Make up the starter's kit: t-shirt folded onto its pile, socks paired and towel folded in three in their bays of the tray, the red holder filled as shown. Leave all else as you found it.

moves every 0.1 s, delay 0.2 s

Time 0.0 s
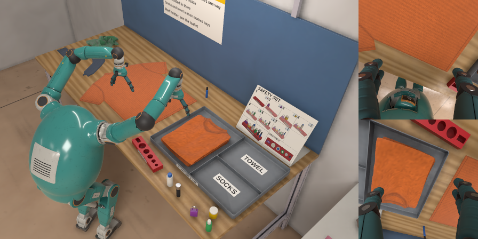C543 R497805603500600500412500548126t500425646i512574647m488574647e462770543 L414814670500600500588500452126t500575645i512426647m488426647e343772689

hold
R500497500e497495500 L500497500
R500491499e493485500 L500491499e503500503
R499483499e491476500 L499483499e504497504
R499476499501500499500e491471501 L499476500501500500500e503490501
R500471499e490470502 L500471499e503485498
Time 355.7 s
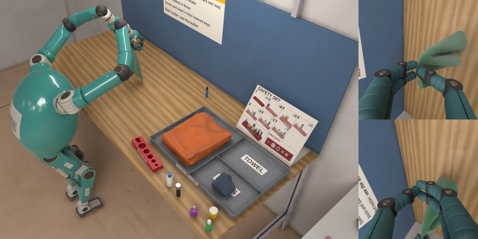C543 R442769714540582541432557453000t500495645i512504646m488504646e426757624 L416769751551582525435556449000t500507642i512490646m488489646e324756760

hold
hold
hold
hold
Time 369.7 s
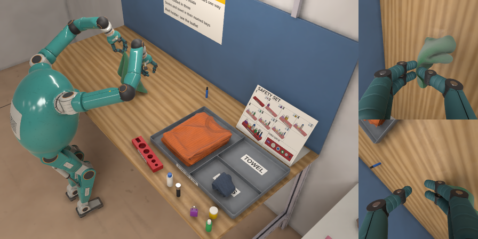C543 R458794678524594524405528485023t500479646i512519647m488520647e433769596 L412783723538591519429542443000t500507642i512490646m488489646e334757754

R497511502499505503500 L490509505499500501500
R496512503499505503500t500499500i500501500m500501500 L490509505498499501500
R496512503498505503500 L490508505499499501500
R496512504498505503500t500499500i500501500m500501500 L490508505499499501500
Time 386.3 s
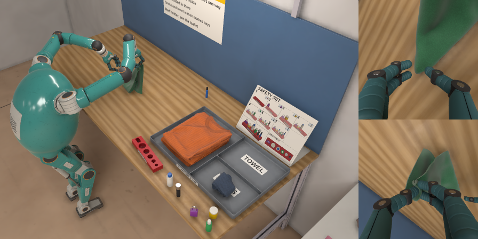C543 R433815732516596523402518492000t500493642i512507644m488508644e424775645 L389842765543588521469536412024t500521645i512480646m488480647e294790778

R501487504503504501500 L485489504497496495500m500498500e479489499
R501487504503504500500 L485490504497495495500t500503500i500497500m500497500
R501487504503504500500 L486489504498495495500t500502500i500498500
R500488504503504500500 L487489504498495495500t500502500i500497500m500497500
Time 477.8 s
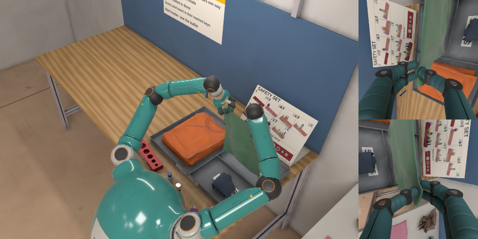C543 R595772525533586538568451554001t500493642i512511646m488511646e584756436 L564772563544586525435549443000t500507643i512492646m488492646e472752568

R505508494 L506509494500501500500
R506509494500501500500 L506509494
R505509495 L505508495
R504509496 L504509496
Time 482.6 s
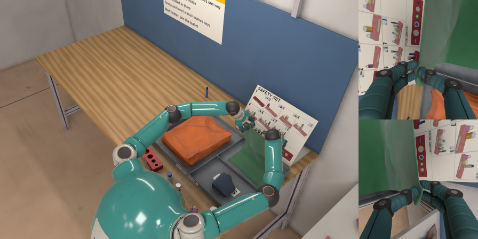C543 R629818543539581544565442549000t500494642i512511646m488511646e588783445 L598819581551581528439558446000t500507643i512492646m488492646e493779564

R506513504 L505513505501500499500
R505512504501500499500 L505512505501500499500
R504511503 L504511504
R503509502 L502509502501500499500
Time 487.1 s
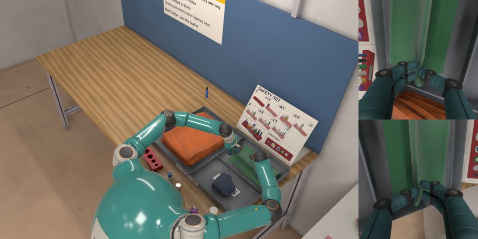C543 R612853529528591531572459556001t500493642i512511646m488511646e592796436 L582853568537591520430541442000t500507643i512492646m488492646e487791570

R492507494 L493507495499500502500
R492508494499500501500 L493508495499500502500
R493508494498500502500 L493507494499500501500
R494507494 L494507494499500501500
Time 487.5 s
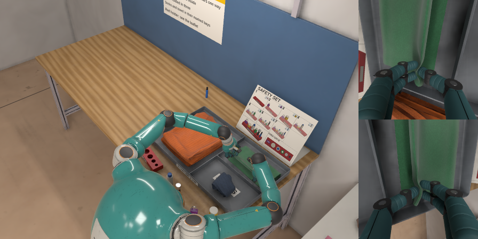C543 R609856527526592529573461557001t500493642i512511646m488511646e593797434 L578857565534592519429538441000t500507643i512492646m488492646e486792571

R494506495499500501500 L494507495499500502500
R495505496 L496505496
R497503497499500501500 L497503498
hold
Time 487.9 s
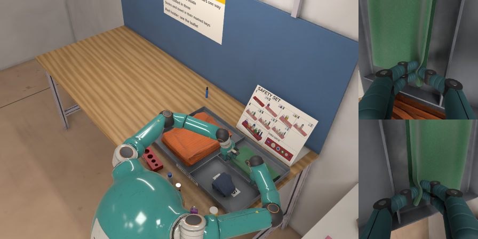C543 R606859524524593528573464557001t500493642i512511646m488511646e593798433 L575860563532593518428536440000t500507643i512492646m488492646e485794571

hold
L500500500
hold
Li500515493
Rt500509496i500489496m500488495 Lt500489494i500510495m500510495
Rt500499501i500498499m500497499 Lt500500499i500501499m500500499
Rt500492503i500503501m500503500 Lt500508502i500494501m500494501
Rt500491503i500504500m500504500 Lt500509503i500493501m500493501
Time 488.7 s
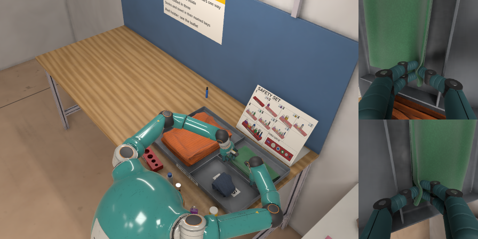C543 R605860523523593527574465558001t500493642i512511646m488511646e593798433 L574861562532593518428536440000t500508643i512492646m488492646e485794572

Rt500491503i500504501 Lt500509503i500493501m500493501
Rt500493502i500503500 Lt500504501i500497500m500496500
Rt500493501i500501500 Lt500501500m500499500
Rt500494501
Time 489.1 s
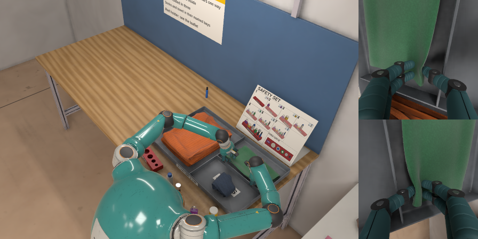C543 R605860523523593527574465558012t500486645i512515647m488515647e593798433 L574861562531593518428536440015t500517646i512485647m488485647e485794572

R498502499 L500499499t500499500
R497501498t500493501i500501500m500501500 L499499499t500501500i500499500m500499500
L499498499
R496501497t500490502i500503500m500503500 L498498498t500503500i500497500m500497500
R495499496 L497497497
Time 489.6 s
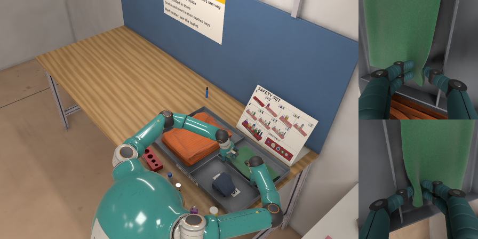C543 R605860523523593527574465558014t500484645i512515647m488515647e593798433 L574861562531593518428536440015t500517646i512485646m488485647e484794572

R493497495t500488502i500505500m500505500 L495494496t500504500i500496500m500496500
R491492494499500501500t500486502 L493490495499500501500t500505500i500496500m500496500
R490488493498500502500t500485502i500504500 L492485494498500502500t500506500
R491484493497499502500t500484501i500503500m500503500 L493481494498500503500t500505500i500496500m500496500
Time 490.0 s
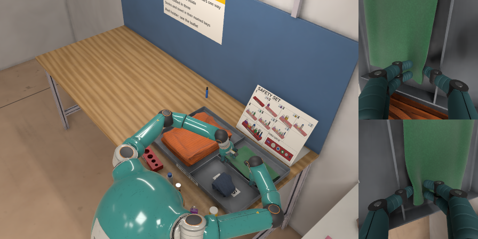C543 R604858522524593527574465558018t500483645i512518647m488518647e593797432 L573859561531593518428536440020t500519646i512482646m488482647e483793572

R493481494497499503500t500485501i500504500m500504500 L493479495498500504500t500504500i500496500m500496500
R496477495497500503500t500499500 L493478496498500504500i500496500m500496500
R497478494497500503500t500504499i500504500m500504500 L493478498498500504500t500503500i500496500m500496500
R498478494497500503500t500506499m500503500 L492479499498500504500e498485500
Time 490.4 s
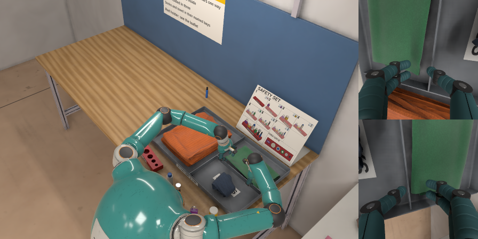C543 R600851519520595524574469559039t500467646i512523647m488523647e594793431 L569852558528595515427531440031t500525646i512477646m488477647e482788573

R499478493497500503500t500502500i500504500m500504500 L492479500498500504500t500503500i500497500m500497500
R500479493497500502500t500501500 L492480501498500504500
R501481494497500502500t500499500 L493481502498500503500t500502500i500497500m500498500
R501486496497500502500 L495486502498500502500i500498500m500498500
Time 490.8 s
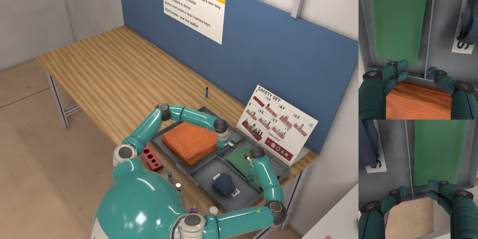C543 R599842516516597519576475560039t500471645i512527647m488527647e594788430 L566842558522597512425525439038t500528646i512474646m488473647e481782573

R501491497 L498491501499500502500
R501495498 L499496501
hold
hold
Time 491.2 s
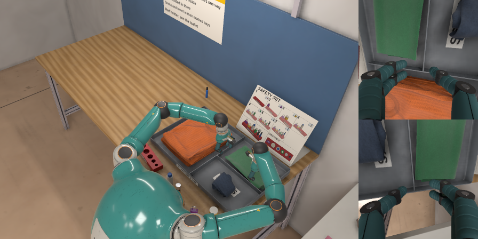C543 R599835514514598516576479561042t500470645i512529647m488528647e593785430 L563836559518598510424521438042t500530646i512471647m488471647e480779573

hold
L500500500
B499503500
B497506500
B496509500
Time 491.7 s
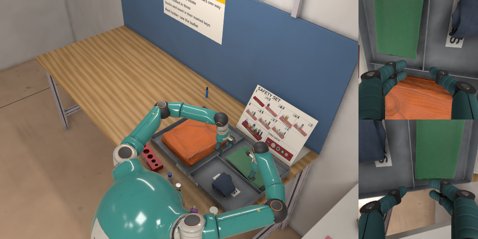C543 R600835514514598516576479561042t500470645i512529647m488529647e593785430 L563835559518598510424520438042t500530646i512471647m488471647e480779573

B495512500
B494515500
B492518500
B491521500
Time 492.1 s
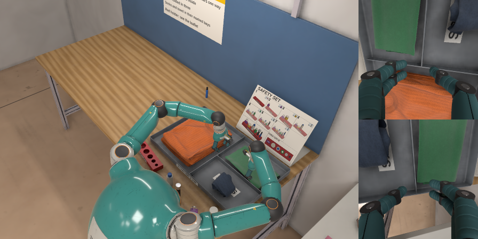C543 R595835516514598516576479561042t500470645i512529647m488529647e590785432 L559835561518598510424520438042t500530646i512471647m488471647e477779575

B490523500
B489525500
B489528500
B488530500
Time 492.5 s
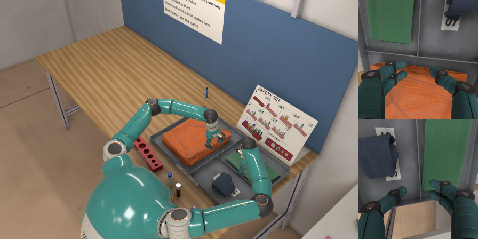C543 R586835521514598516576479561042t500470645i512529647m488529647e581785436 L550835566518598510424520438042t500530646i512471647m488471647e468779579

B487532500
B486533500
B485535500
B484536501
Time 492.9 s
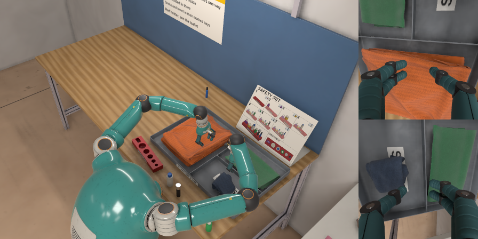C543 R573835528514598516576479561042t500470645i512529647m488529647e569785443 L537835573518598510424520438042t500530646i512471647m488471647e456779586

B484537501
B484538500
B484539500
B484539500
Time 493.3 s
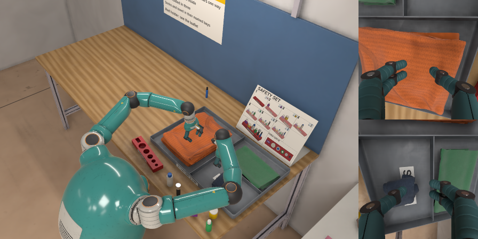C543 R557835536514598516576479561042t500470645i512529647m488529647e553785451 L521835581518598510424520438042t500530646i512471647m488471647e440779594

B484539500
B484538500
B484538500
B484537500
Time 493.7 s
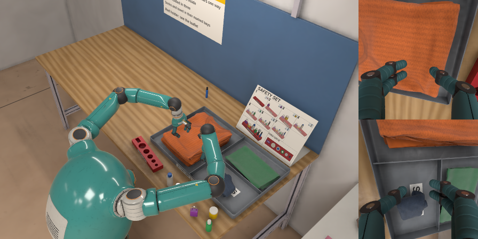C543 R541835545514598516576479561042t500470645i512529647m488529647e537785460 L504835589518598510424520438042t500530646i512471647m488471647e424779603

B484537500
B485535500
B486534500
B486532500
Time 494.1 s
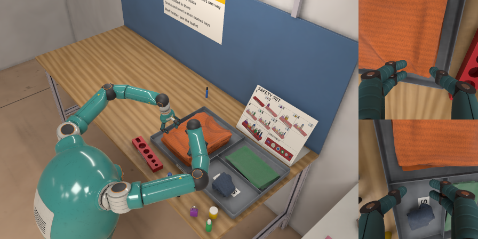C543 R525835553514598516576479561042t500470645i512529647m488529647e521785468 L488835598518598510424520438042t500530646i512471647m488471647e407779611

B487531500
B488529500
B489526500
B490524500
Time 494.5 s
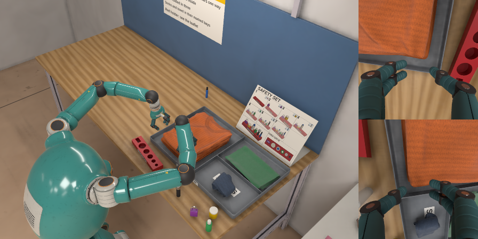C543 R511835560514598516576479561042t500470645i512529647m488529647e507785475 L475835605518598510424520438042t500530646i512471647m488471647e393779618

B491521500
B492518500
B493516501
B494514500
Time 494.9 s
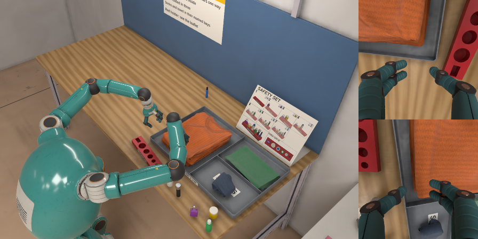C543 R501835565514598516576479561042t500470645i512529647m488529647e496785480 L465835610518598510424520438042t500530646i512471647m488471647e383779624

B496510500
B497507500
B498504500
hold
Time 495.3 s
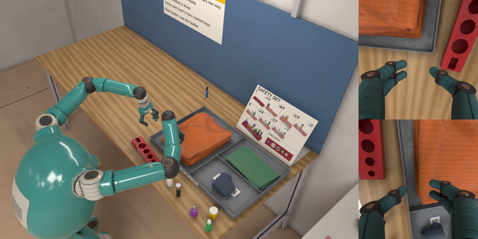C543 R496835568514598516576479561042t500470645i512529647m488529647e490785484 L460835613518598510424520438042t500530646i512471647m488471647e377779627

hold
hold
R501499496500503501500 L498500502
R502498492500506501500 L496499505
